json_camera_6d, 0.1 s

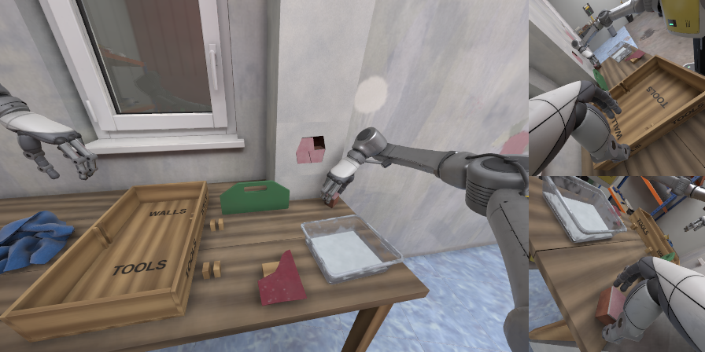R 268 75 678, -11 80 59, -84 24 -49, 72, tips 11 7 134, 26 95 135, 7 95 135, -11 44 72. L -483 -6 435, 0 89 45, -99 6 -11, 56, tips 13 -15 134, 25 -87 136, 7 -87 135, -11 -43 71. Base. Camera 1236, 0 -89 -45
{"right": {"position": [0.268, 0.075, 0.678], "rotation": [0.536, 0.548, -0.643, -0.837, 0.244, -0.490], "gripper": 0.072, "thumb": [0.011, 0.007, 0.134], "index": [0.026, 0.095, 0.135], "middle": [0.007, 0.095, 0.135], "ring": [-0.011, 0.044, 0.072]}, "left": {"position": [-0.483, -0.006, 0.435], "rotation": [0.123, 0.450, -0.885, -0.992, 0.055, -0.110], "gripper": 0.056, "thumb": [0.013, -0.015, 0.134], "index": [0.025, -0.087, 0.136], "middle": [0.007, -0.087, 0.135], "ring": [-0.011, -0.043, 0.071]}, "base": [0.000, 0.000, 0.000]}

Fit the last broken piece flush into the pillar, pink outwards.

{"right": {"position": [0.268, 0.075, 0.678], "rotation": [0.536, 0.548, -0.642, -0.837, 0.245, -0.490], "gripper": 0.071, "thumb": [0.012, 0.009, 0.134], "index": [0.025, 0.094, 0.135], "middle": [0.007, 0.093, 0.135], "ring": [-0.011, 0.044, 0.072]}, "left": {"position": [-0.483, -0.006, 0.434], "rotation": [0.123, 0.450, -0.885, -0.992, 0.056, -0.109], "gripper": 0.056, "thumb": [0.012, -0.014, 0.134], "index": [0.025, -0.087, 0.136], "middle": [0.007, -0.086, 0.136], "ring": [-0.011, -0.043, 0.071]}, "base": [0.000, 0.000, 0.000]}
